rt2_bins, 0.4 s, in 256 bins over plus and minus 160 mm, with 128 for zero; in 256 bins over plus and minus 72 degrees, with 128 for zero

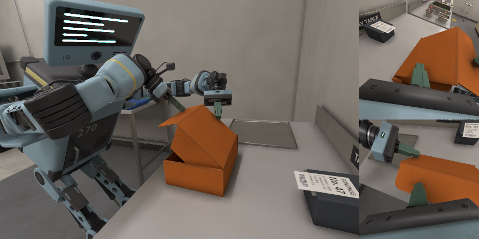R 509 55 209, 57 34 -75, 51 -86 0, 0. L 631 121 168, 23 -82 -53, -96 -27 1, 0. Base. Camera 794 -556 376, -42 86 -30, 91 41 -8

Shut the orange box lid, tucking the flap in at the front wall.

0 136 127 103 132 122 127 254 125 128 125 128 128 128 254 128 128 128
